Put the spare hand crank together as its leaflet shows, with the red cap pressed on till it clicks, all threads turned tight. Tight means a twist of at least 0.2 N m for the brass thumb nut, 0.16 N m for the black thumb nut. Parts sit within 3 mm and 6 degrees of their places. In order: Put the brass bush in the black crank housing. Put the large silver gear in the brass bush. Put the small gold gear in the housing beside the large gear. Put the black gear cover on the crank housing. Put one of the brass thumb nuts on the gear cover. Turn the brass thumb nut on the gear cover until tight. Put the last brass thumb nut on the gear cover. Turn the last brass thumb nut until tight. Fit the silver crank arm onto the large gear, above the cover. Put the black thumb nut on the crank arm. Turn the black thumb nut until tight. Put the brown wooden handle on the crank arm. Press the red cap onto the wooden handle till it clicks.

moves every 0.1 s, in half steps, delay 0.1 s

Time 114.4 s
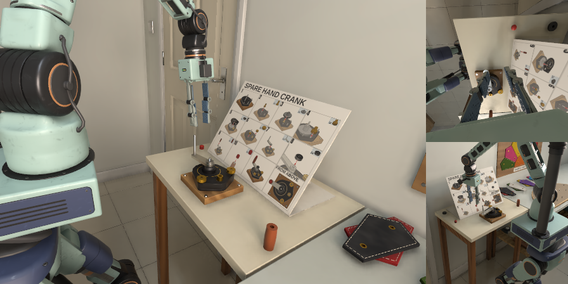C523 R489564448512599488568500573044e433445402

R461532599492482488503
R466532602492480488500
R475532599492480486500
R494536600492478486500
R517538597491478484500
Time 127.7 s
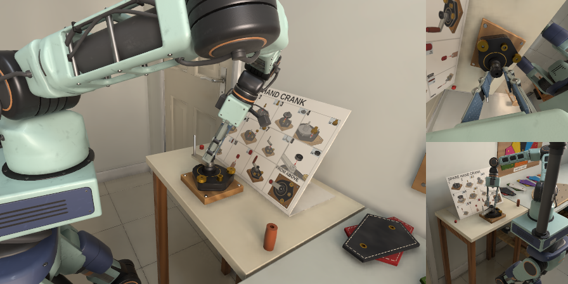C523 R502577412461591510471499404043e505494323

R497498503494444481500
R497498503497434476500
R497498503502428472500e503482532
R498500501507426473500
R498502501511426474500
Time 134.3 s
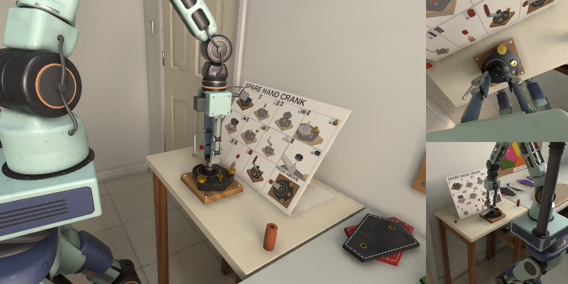C523 R501578412500600500545500411039e446443394

R494502502500394500500
R498500501500384500500
R500500500498380501500
R500500500498380501500
R500500500500380500500
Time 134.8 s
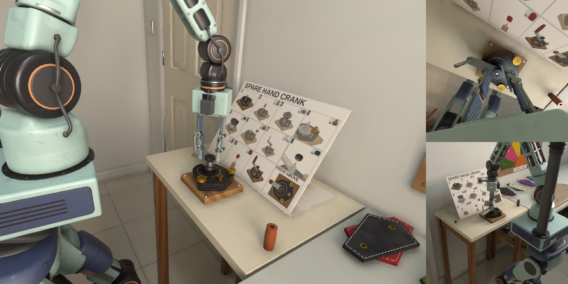C523 R500578413500600500600500496039e450442388

R500500500500382500500
R500500500498382501500
R500500500498382501500
R500500500500380500500
R500500500500380500500
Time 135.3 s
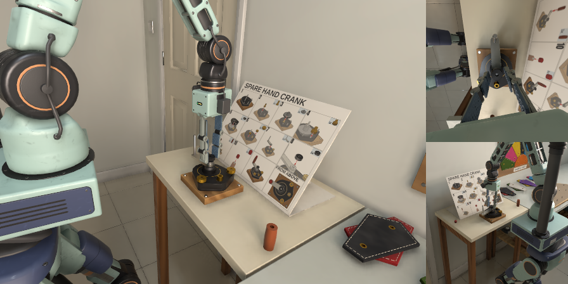C523 R500578413500600500547500588039e454441382

R500500500498380501500
R500500500498380501500
R500500500500380500500
R500500500500380500500
R500500500498382501500
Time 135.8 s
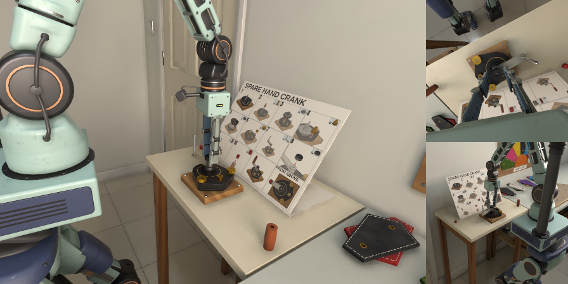C523 R501578412500600500442500581039e457441377

R502500499498380501500
R502500499500378500500
R500500500500380500500
R500500500498382501500
R500500500498380501500
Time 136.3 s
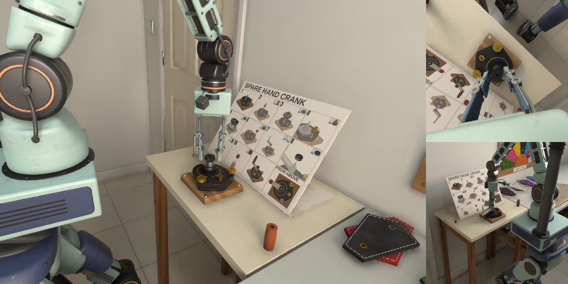C523 R501578412500600500402500481039e462441371

R500502500500382500500
R500500500500380500500
R500500500500380500500
R500500500500380500500
R500500500500382500500
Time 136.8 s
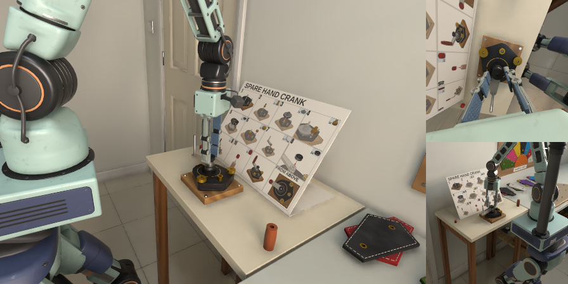C523 R501578412500600500474500403039e467443365

R500500500500382500500
R500500500500404500480
R502500499500450500500
hold
hold
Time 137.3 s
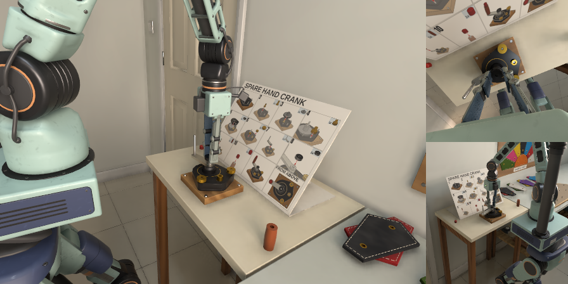C523 R501578412500600500539500408027e471444361

R499500498500500500500
hold
R500502500500522500500
R500502500500570500500
R500502500500606500500
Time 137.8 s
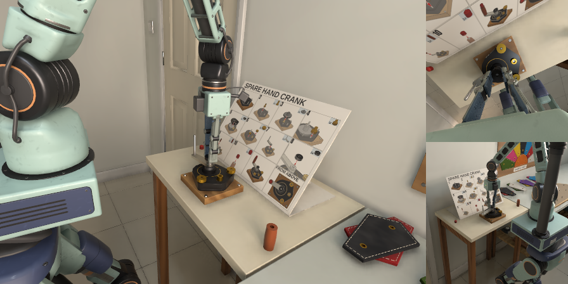C523 R501578412500600500518500402026e469444362

R498502501500620500500
R498502501500620500500
R498502501502620499500
R499502502502620499500
R499502502502618499500
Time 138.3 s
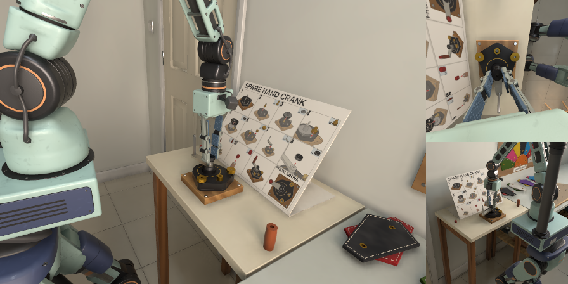C523 R501578412500600500419500442026e464442369

R499502502502618499500
R501502504502620499500
R501502504502618499500
R501502504502618499500
R501502504502620499500
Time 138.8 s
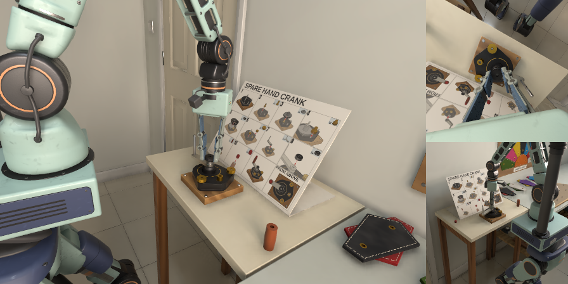C523 R500578412500600500411500546026e459441375

R503502503502622499500
R503502503502622499500
R503502503501622498500
R502502501501620498500
R502502501501622498500
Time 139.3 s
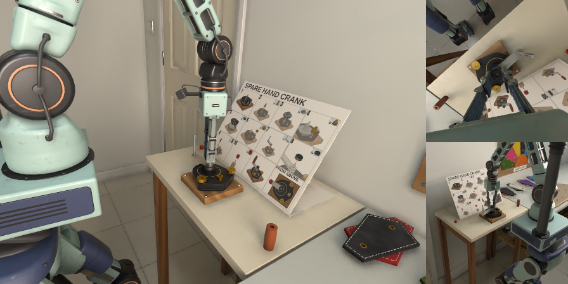C523 R500579412500600500505500600026e455441380

R504502501502620499500
R504502499502618499500
R502502499501618498500
R501502498499620498500
R501502498499618498500
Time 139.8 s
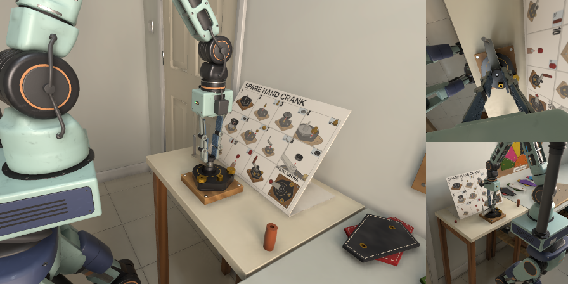C523 R500579413499600500592501539026e451441386

R501502498499620498500
R499502496499622498500
R499502496499622498500
R497502497499620498500
R497502497500620500500
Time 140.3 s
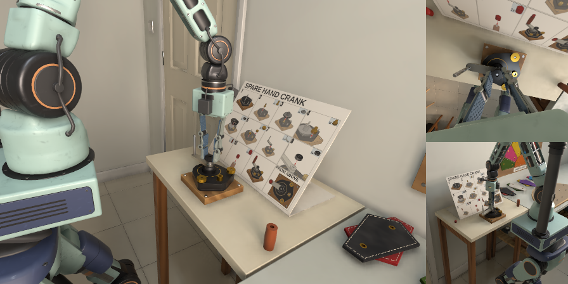C523 R501579413500600500575500433026e446443393

R497502497500596500500e474512537
R496500499500548500500
R496500499500514500500
hold
hold
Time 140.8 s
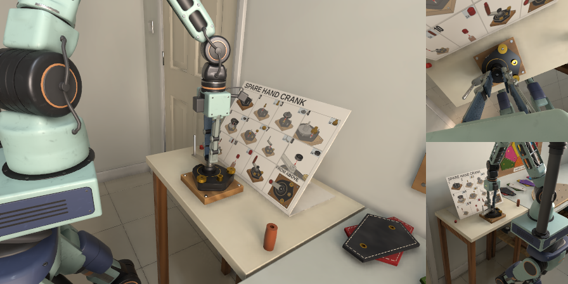C523 R501579413500600500538500408026e443444397

R496500499500498500512
hold
hold
hold
R500502500498476501500
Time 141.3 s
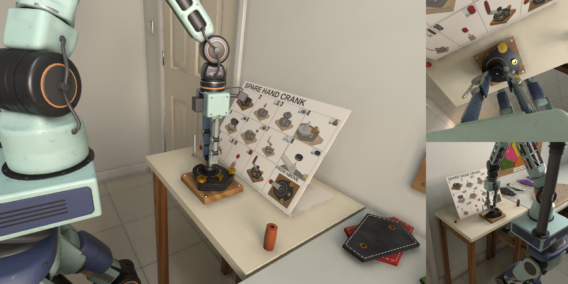C523 R500579413500600500539500408039e443444397

R500502500498430501500
R500500500500394500500
R502498499500382500500
R502500499498380501500
R500500500498380501500
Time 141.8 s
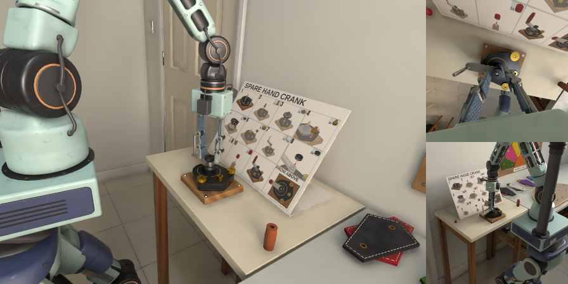C523 R500579413500600499597500474039e447442391

R500500500500382500500
R500500500500382500500
R500500500500380500500
R500500500498380501500
R500500500498380501500
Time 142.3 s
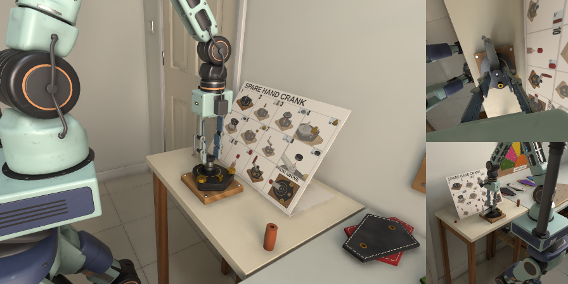C523 R500579412501600500566500576039e452441385

R500500500498382501500
R502500499500380500500
R502500499500380500500
R500500500498380501500
R500500500498382501500
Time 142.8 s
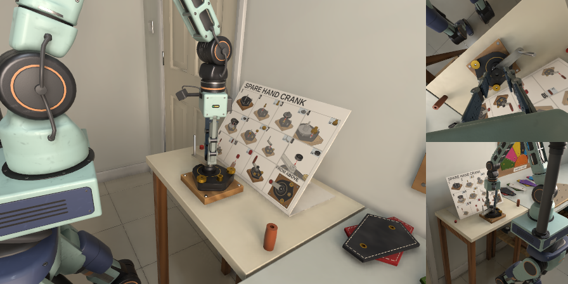C523 R501579412500600500460500592039e456441379

R500500500500380500500
R500500500500380500500
R500500500498380501500
R500500500498380501500
R500500500500380500500
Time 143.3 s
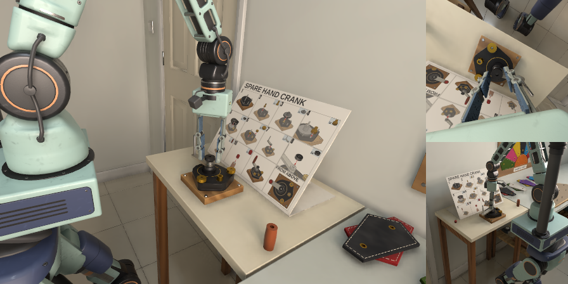C523 R501579413500600500400500503039e460441374

R500500500500382500500
R500500500498380501500
R502500499498382501500
R502500499500382500500
R500500500500382500500
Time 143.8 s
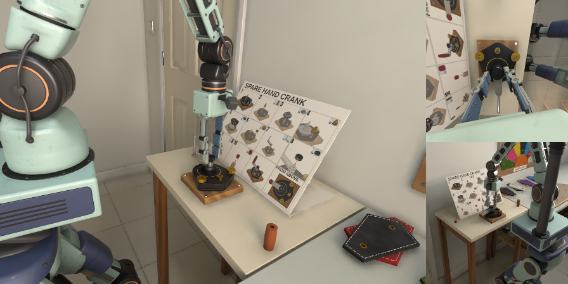C523 R501579412500600500453500412039e465442368

R500500500500380500500
R500500500500380500500
R500500500500404500479
R500500500500448500500
hold
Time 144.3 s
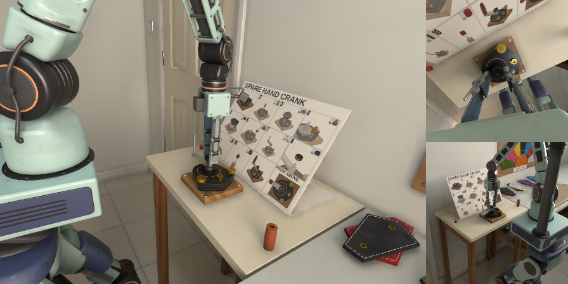C523 R501579412500600500539500408033e469444362

hold
hold
hold
R499500498500524500500
R499500498500570500500
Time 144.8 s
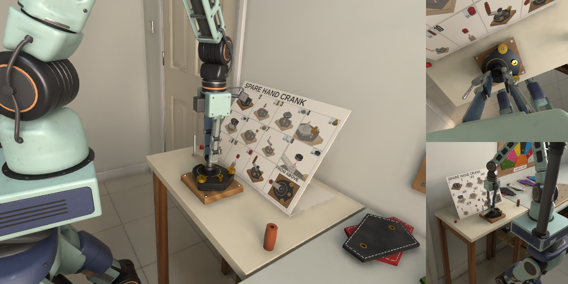C523 R501579412500600500533500406026e469444363

R500502500500604500500
R498502501500618500500
R498500501502620499500
R498500501502620499500
R499500502502618499500
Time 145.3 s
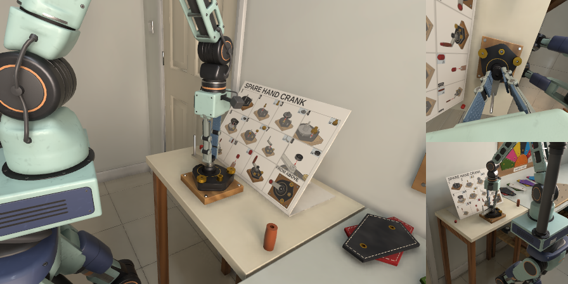C523 R501579412500600500434500425026e464442369

R499500502502620499500
R499502502502622499500
R501500504502618499500
R501502504502620499500
R501502504502620499500
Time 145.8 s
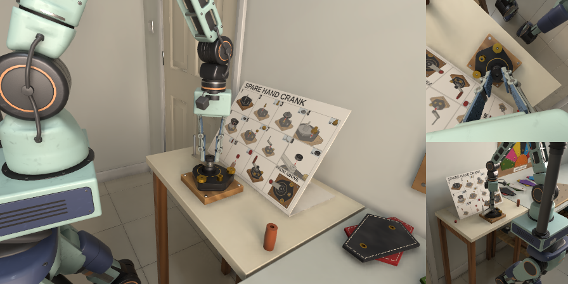C523 R500579412499600499403500526026e459441375

R501502504502622499500
R503502503501620498500
R503502503501620498500
R503502503501618498500
R502502501501620498500
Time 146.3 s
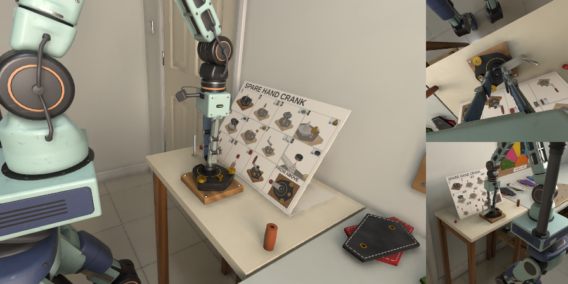C523 R500579412499600500482500598026e455441380

R502502501501620498500
R504502501501620498500
R504502499501620498500
R502502499501620498500
R501502498502620499500
